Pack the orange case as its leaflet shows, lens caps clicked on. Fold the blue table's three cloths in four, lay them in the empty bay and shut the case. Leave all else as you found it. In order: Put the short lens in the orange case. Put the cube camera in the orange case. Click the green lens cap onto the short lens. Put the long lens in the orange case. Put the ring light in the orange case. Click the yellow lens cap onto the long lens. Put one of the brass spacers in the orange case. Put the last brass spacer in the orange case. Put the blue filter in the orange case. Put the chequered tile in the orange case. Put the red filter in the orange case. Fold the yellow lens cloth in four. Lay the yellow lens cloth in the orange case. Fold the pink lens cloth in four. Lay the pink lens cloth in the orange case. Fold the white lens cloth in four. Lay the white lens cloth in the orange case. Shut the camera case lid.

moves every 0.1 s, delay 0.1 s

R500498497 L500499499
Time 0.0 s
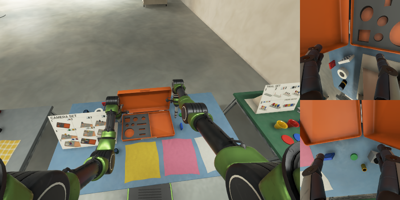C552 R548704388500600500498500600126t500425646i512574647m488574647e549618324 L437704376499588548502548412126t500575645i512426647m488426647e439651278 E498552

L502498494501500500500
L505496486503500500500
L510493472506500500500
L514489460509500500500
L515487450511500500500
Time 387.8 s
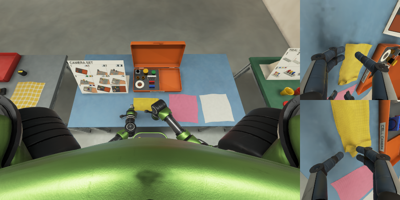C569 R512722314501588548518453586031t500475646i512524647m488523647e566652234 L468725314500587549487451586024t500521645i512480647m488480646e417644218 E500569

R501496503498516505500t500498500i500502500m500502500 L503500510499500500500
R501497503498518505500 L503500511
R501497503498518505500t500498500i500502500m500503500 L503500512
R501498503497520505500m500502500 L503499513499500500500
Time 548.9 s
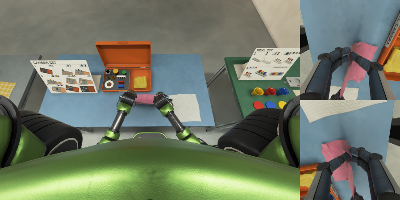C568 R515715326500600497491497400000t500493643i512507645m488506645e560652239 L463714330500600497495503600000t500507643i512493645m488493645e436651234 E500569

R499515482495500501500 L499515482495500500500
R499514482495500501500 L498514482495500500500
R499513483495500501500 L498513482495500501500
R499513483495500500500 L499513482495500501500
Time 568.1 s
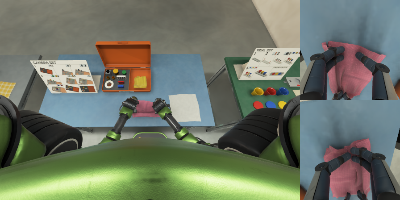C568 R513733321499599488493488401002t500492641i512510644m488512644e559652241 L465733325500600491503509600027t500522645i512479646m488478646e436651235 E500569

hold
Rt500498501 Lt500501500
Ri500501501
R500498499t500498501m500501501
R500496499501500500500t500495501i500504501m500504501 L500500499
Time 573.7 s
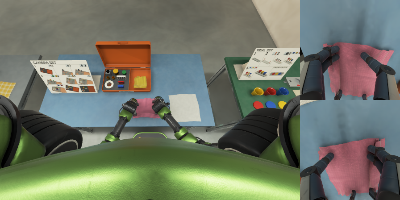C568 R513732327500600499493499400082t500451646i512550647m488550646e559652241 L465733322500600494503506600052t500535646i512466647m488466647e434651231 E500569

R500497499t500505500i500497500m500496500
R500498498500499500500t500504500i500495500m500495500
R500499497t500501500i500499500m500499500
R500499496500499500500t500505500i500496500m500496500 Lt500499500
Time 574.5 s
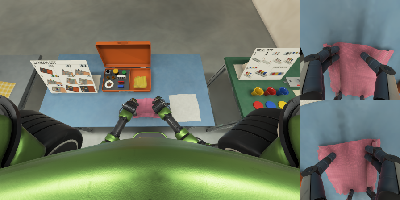C568 R513731326500600498496498400070t500457645i512544647m488543646e560652240 L465733322500600494503506600052t500535646i512466647m488466647e434651231 E500569

R500500494499499500500m500495500
R500499494t500505500i500495500m500495500
R500500495500499500500i500495500m500496500
R500500495500499500500t500503500i500498500
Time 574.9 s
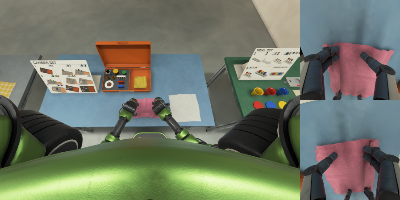C568 R513731324500600498497498400061t500461645i512540647m488539646e560652240 L465733322500600494503506600052t500535646i512466647m488466647e434651231 E500569

Ri500498500
R500500497500499500500t500502500i500498500
R500501498t500507499i500494499m500495499
R500502499t500501500i500499500m500499500
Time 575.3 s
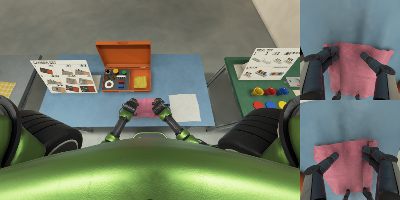C568 R513731323500600498498498400055t500464645i512536647m488536646e561652239 L465733322500600494503506600052t500535646i512466647m488466647e434651231 E500569

R500504499t500505500i500496500m500495500 L500502499501500500500
R500505500t500498500i500499500m500499500
R500506499i500499500m500499500 L500503499502499500500
R500506499 L500503499503499500500t500501500
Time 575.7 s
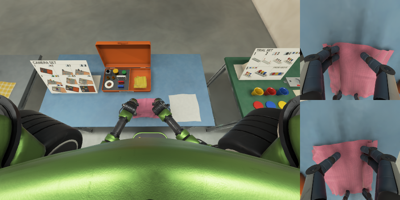C568 R513732323500600498498498400048t500468645i512533647m488533646e561652239 L465733322500600495503505600051t500534646i512466647m488466647e433650231 E500569

R500505499 L500503499503499500500m500499500
R499504500
L499502499501499500500
hold
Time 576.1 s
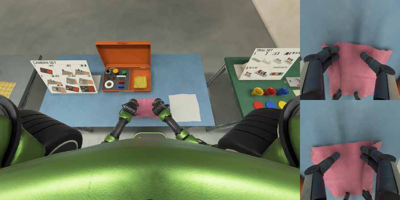C568 R513734323500600498498498400050t500466645i512533646m488533646e560652240 L465734322500600499502501600051t500534645i512466647m488466647e433650230 E500569

Rt500500501 Lt500502500
Rt500499501 L500502499
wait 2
Rt500501500i500499500m500499500 Lt500499500i500501500m500501500
Rt500507499i500495499m500495499 Lt500494499i500505499m500505499
Rt500512498i500491499m500492499 Lt500488498i500509499m500508499
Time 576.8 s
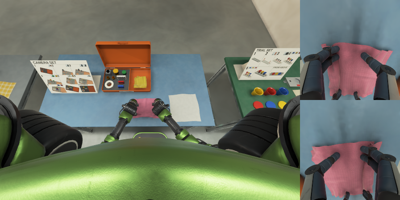C568 R512734323500600499498499400049t500467645i512533646m488533646e560652240 L465734322500600499501501600052t500535645i512467646m488466646e433650230 E500569

Rt500512498i500490499m500491499 Lt500486497i500510498m500510498
Rt500510498i500491499m500492499 Lt500488498i500510499m500510499
R501501499t500505500
Rt500502500i500497500m500497500 Lt500498500
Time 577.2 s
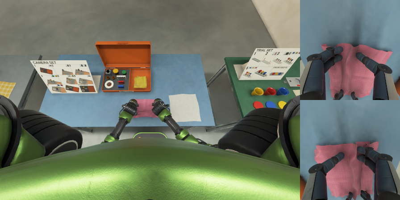C568 R512734323500600498498498400027t500479643i512523645m488523645e560652240 L465734322500600499501501600028t500521643i512477645m488476645e433650230 E500569

R501501499499500500500t500497501i500501501m500501501 Lt500501502i500502501m500502501
Rt500494502i500503501m500503501
Rt500493502i500504501m500504501 Lt500503501i500499501m500499501
Rt500497502i500501501m500501501 Lt500504502i500496502m500497502
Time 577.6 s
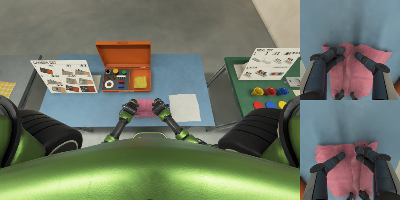C568 R513734323500600498498498400026t500479643i512522646m488523646e560652240 L465734322500600499502501600023t500520644i512480645m488480645e433650230 E500569

Rt500501501i500498500m500497500 Lt500505502
R500502500499500500500t500506499i500494499m500493499 Lt500502501i500499501m500499501
Rt500510497i500491498m500491498 L500502499499500501500t500495499i500504499m500504499
Rt500509497i500491498m500492498 Lt500490497i500508498m500507498
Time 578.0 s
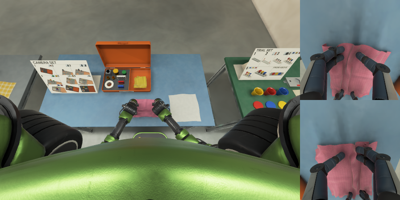C568 R513734323500600497498497400021t500482643i512520645m488520646e560652240 L465734322500600499502501600027t500523645i512479646m488479646e433650230 E500569

Rt500505499i500495499m500495499
Rt500500501i500499500m500499500 Lt500496499i500504499
Rt500497502i500501501m500501501 Lt500500501i500501501m500501501
Rt500496502 Lt500502501i500499501m500499501
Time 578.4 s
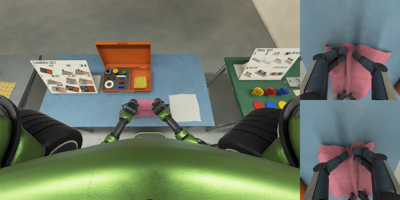C568 R513734323500600497498497400009t500488642i512514644m488514644e560652240 L465734322500600498502502600012t500514643i512486645m488485644e433650230 E500569

Rt500496502i500502501m500502501 Lt500502501
Rt500496502i500502501m500502501 Lt500502501m500499501
Lt500502501i500498501m500498501
Rt500496502i500502501 Lt500502501
R501501499m500501501 Lt500502501
L499501500502500500500t500502501m500498501
L500499499507500500500t500503501i500497501m500497501
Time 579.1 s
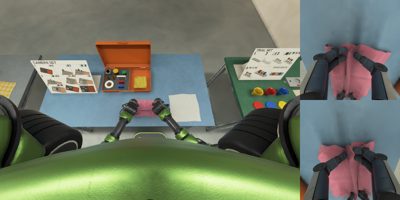C568 R513734323500600497498497400014t500486644i512516646m488516646e560652240 L465734322500600498502502600015t500516644i512485646m488484645e433650230 E500569

L500498499511500499500t500506501i500494501m500495501
L500497500511500499500t500506501i500493501m500494501
L500497502509500499500t500506501i500492501m500492501
L501498503t500505500i500492500m500492501
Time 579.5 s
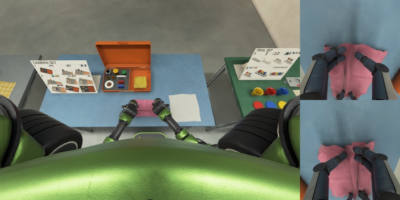C568 R513734323500600497498497400014t500485644i512517646m488517646e560652240 L465733322500600508501492600025t500522645i512480646m488480646e430649227 E500569

L501499504501500500500i500493500m500493501
Rm500501500 L500500505m500497500
L500501505497500500500i500499500
L500502504494500500500i500501500
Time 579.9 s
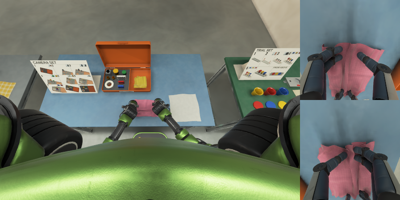C568 R513734323500600497498497400015t500485644i512517646m488517646e560652240 L465733324500600510501490600036t500526645i512473646m488474647e431649228 E500569

L501503503491500500500i500502500
L500503502489500500500i500502500m500501500
L500503502490500501500i500500501m500500501
L500503501493501501500t500496499i500502500m500503500
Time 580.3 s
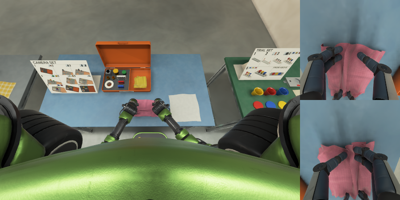C568 R513734323500600497498497400015t500485644i512517646m488517646e560652240 L465734325500600501501499600035t500526645i512475646m488474646e434651232 E500569

L500502499t500496500i500504500m500504500
L500502497498500500500t500499500i500502499m500501499
L500502495498500500500t500495499i500505499m500505499
L500502494t500490497i500508498m500508498
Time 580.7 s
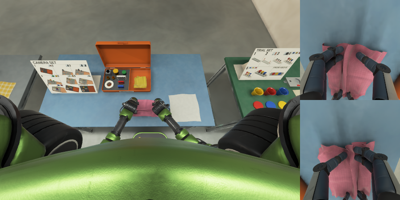C568 R513734323500600497498497400015t500485644i512517646m488517646e560652240 L465734325500600496502504600029t500523645i512477646m488476646e434651233 E500569

L500502494498500500500t500489497i500509498m500509498
L500501495498500500500t500491497i500508498m500508498
L500500496t500494499i500506499m500506499
R500502499499500500500t500496501 L500500496498500500500t500495499i500505499m500505499
